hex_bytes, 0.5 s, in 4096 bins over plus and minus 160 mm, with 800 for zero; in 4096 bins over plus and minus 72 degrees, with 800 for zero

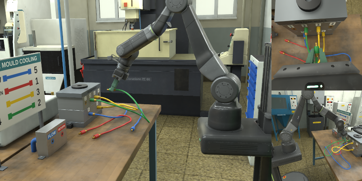R -134 346 1496, -45 89 10, 22 1 98, 17. Base. Camera 527, -1 23 97, 100 3 0

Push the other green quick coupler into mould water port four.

91DB15A917F07F882EFFF800800800
